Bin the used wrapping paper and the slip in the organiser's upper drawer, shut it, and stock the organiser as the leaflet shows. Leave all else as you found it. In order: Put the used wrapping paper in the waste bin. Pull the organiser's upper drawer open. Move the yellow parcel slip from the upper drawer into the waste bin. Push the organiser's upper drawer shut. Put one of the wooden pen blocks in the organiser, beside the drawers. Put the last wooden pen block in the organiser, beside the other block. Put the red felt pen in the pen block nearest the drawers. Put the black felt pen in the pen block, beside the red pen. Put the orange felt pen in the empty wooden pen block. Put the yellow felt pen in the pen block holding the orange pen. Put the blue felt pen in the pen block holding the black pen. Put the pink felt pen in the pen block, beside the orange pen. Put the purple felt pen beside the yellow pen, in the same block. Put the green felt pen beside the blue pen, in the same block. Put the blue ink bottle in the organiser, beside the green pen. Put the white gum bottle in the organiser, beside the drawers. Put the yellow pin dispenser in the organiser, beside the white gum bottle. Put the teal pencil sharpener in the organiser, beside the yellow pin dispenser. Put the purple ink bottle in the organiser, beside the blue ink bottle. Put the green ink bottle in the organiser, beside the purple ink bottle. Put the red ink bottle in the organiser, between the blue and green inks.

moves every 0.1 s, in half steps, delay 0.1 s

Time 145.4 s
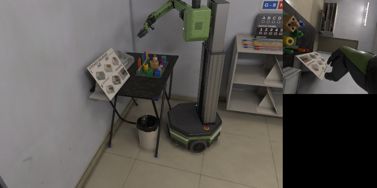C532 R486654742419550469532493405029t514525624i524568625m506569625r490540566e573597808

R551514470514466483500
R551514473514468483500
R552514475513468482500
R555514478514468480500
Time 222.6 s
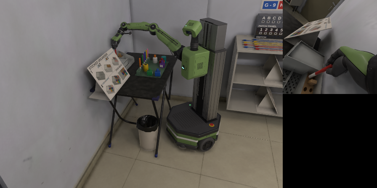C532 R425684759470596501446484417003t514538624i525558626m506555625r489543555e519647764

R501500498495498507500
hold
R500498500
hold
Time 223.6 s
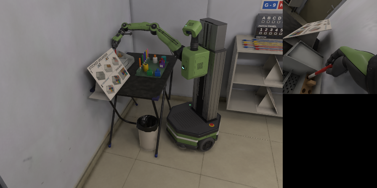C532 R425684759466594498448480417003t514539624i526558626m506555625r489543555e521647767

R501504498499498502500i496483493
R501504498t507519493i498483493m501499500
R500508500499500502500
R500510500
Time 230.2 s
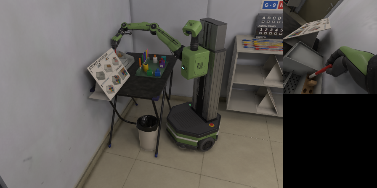C532 R425684758469595499445481419003t515539624i525558626m507555625r489543555e520647766

R498510499500500503500
R500512500
R500512500500498500500
R500510500
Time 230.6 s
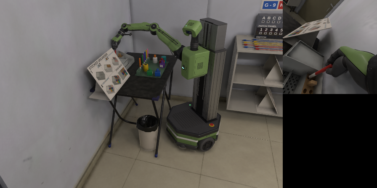C532 R424686758468595498446480419003t515538624i525558626m507555625r489543555e521647767

R500506500
R500502500
hold
hold
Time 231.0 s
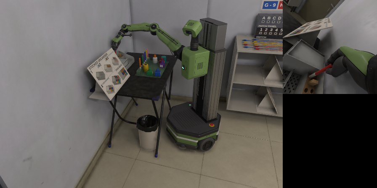C532 R424688758468595498446480418003t515538624i525558626m507555625r489543555e521648767

hold
R501518498500498500500
R503534500
R502544501499498502500
R500544500
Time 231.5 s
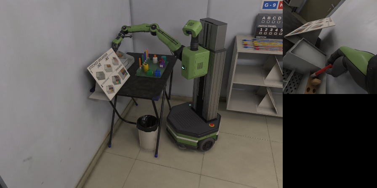C532 R425692758468595498447480418003t515538624i525558626m507555625r489543555e521649768

R501536498
R501526498
R500514500
hold
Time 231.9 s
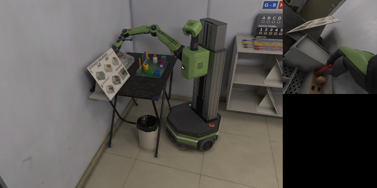C532 R425699758467594497447479418003t515538624i525558626m507555625r489543555e521652770

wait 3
Rt503509498i497491497m500499500
Rt501500500i500499500m500499500
Rt500499500i500501500m500502500
Rt500498500i500502500m500503500
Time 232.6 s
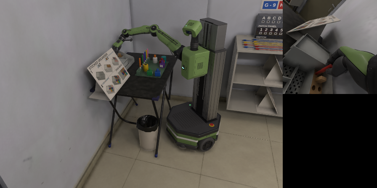C532 R425700758467594497447479418005t515537625i525559627m507555625r489543555e521652771

Rt500497500i500503500m500505500
Rt500492500i500506499m500509500r500499502
Ri499505499m500508500r500499505
Ri498503499r500499506
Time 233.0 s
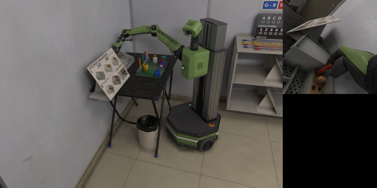C532 R425700758467594497447479418014t515533625i526563626m507560625r489543556e521652771

Rr500499505
Ri499499500r501499505
R500490500r501498504
R500470500
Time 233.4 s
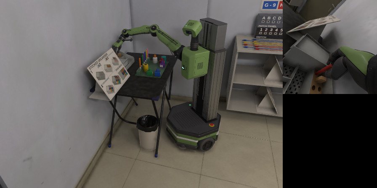C532 R425700758467594497447479418022t515528625i524566625m507566625r490541563e521652771

R502456497500498500500
R506452495503496500500r500500501
R515460489502488501500
R528472481502476501500
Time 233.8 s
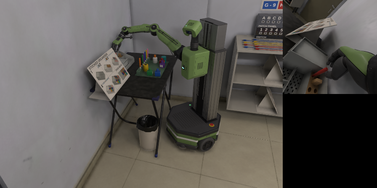C532 R425692758467595497448480417022t515528625i524565626m507566625r490540566e521649769

R540484474502468504500
R544488472502464504500
R547490472501462506500
R550490471498462506500
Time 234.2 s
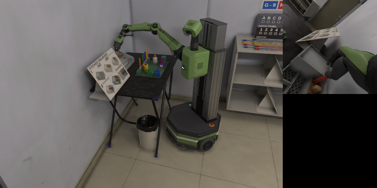C532 R432688753466594492467480408022t515528625i524565626m507566625r490540566e524647770

R550490471498462506500
R548490473500462507500
R547490475499462509500
R549492476496462509500
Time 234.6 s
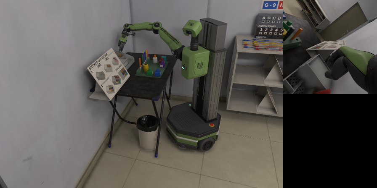C532 R442685747465592482495479402022t515528625i524565626m507566625r490540566e528646773

R548492477496464509500
R548492477496464509500
R548494477497464510500
R548496480495462511500
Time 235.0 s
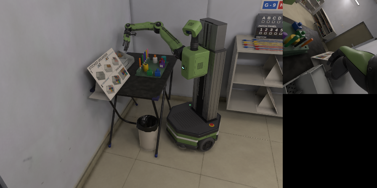C532 R451683741464589471522478405022t515528625i524565626m507566625r490540566e531647775

R547496482495464511500
R547496482495464511500
R547496482494464513500
R546498484492464511500
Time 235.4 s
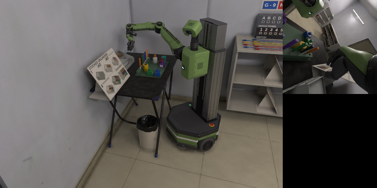C532 R461682737466584458548478415022t515528625i524565626m507566625r490540566e533647778

R546500486492464511500
R545502485492464511500
R544504487491466513500
R543506488489466512500
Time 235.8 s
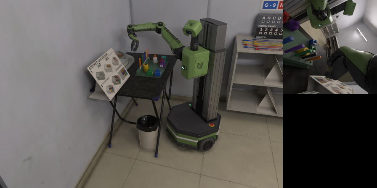C532 R471682733471579445570479432022t515528625i524565626m507566625r490540566e535649780

R541508490487464511500
R541510490487464511500
R540518489487466508500
R536526491487468505500
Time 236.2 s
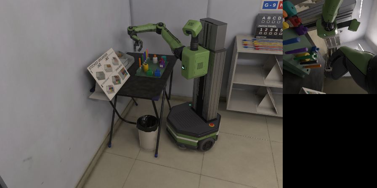C532 R480683730480571433587481454022t515528625i524565626m507566625r490540566e536651781

R526526494488472504500
R519530494489480502500
R512526496493488500500
hold
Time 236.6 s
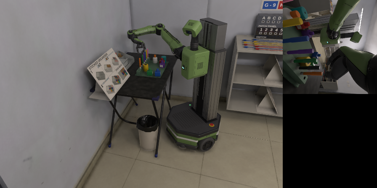C532 R486688728492564424595481474022t515528625i524565626m507566625r490540566e534654782

hold
hold
hold
hold
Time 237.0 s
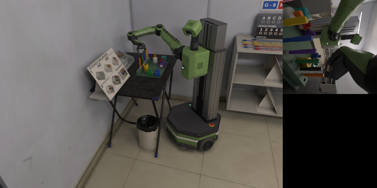C532 R487690728494563423595480476022t515528625i524565626m507566625r490540566e534655782

R498514499500498500500t500497500i500504500m500503500
R497528498500496500500
R496540499500492500500t500497500
R497542500500492500500
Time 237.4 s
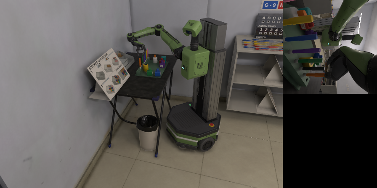C532 R486694728495563422596480478028t515526625i524569626m507568625r490540566e532655781

R498536499501492498500
R498526499501492498500
R498514499
hold
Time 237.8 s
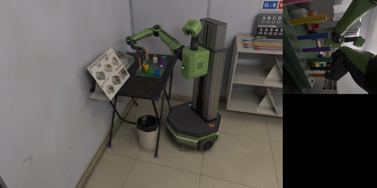C532 R486701728501563422597479484029t515525625i524569626m507569625r490540566e528655779

hold
hold
hold
Rt500506500i500494500m500495500
hold
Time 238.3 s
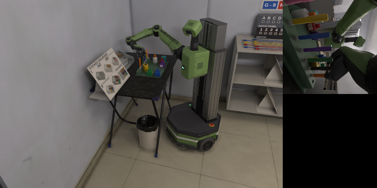C532 R486701728501563422597479484029t515525625i524569626m507568625r490540566e528655778

Rt500506500i500494500m500495500
Rt500505500i500494500m500495500
Rt500505500i500494500m500495500
Rt500505500i500494500m500494500
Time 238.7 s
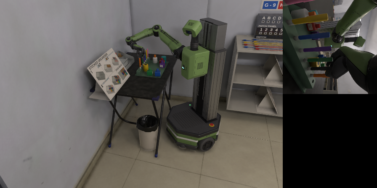C532 R486701728501563422597479484013t515533625i524560626m507561626r490540566e528655778

Rt500501500i500494500m500499500
Rt500503499i500498499m500498499
Rt501508497i499497498m499497498r500500499
Rt501513496i499496498m499495498r500500497
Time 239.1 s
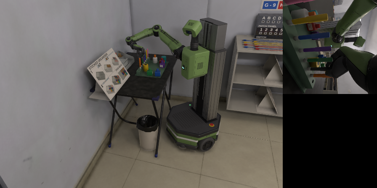C532 R486701728501563422597479484010t515533625i524557626m507559626r490540566e528655778

R500492500500502500500
R500478500499506502500i499495498m500495498r500500497
R503466500499508502500r500500497
R504460501500510500500r500500497
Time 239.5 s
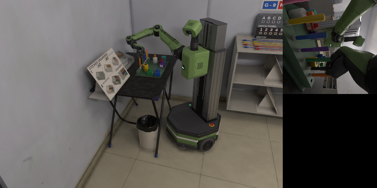C532 R486698728498563422596480481008t515535624i524557625m506559626r490540563e529655779

R503460500500510500500r500500497
R503464500500510500500
R503476500500508500500r500501497
R502488501
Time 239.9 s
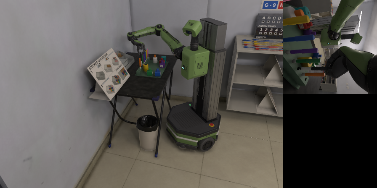C532 R486690728493563423595480475008t515535624i524557625m506559625r490540559e533655782

hold
Ri499494498r500501499
hold
hold
R497480500503506502500t502515495i498492498m500493497r499501499
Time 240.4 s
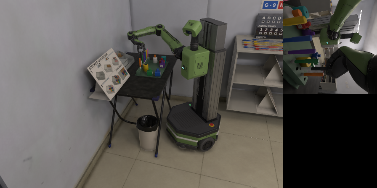C532 R486689728492563423594480474008t515535624i524557625m506559625r490542557e534655783

R492460501505512503500t502516495m500492497
R485444504508520506500i498492497
R475440507509528504500
R467446509509534501500
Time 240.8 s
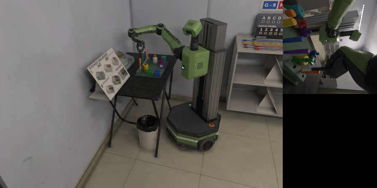C532 R484682728485565426592483466007t515535624i524557626m507558625r489543556e537653783

R463454511508536499500
R457464512507536497500
R455468512506536499500
R452472513504538498500
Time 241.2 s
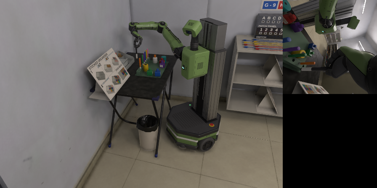C532 R476673731467570436581486443007t515535624i524557625m507558625r489543556e539648782

R449476513504538498500
R447480516504538498500
R446482518502538497500
R445484520502538497500
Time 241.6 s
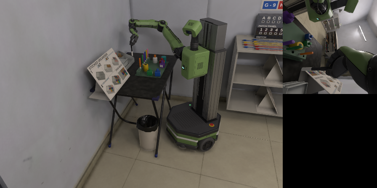C532 R465668735453573450562486423007t515535624i524557625m507558625r489543556e539645780

R443484521502538497500
R442486523501538498500
R442488523501538498500
R440490526500538500500
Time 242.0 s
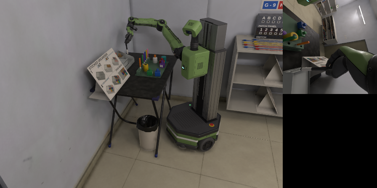C532 R453665740444575465538486409007t515535624i524557625m507558625r489543556e538642777

R440490526500538500500t503516494i498492497
R438492529500538500500
R436494531502538501500
R438496532500538503500
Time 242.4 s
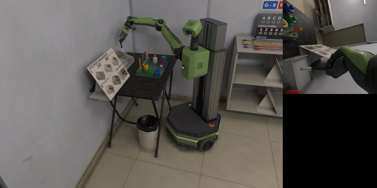C532 R440663747437575481512485402007t515535624i524557625m507558625r489543556e534641774

R440498533499536504500
R441502534499536504500
R445504532499532504500
R457508526499526504500
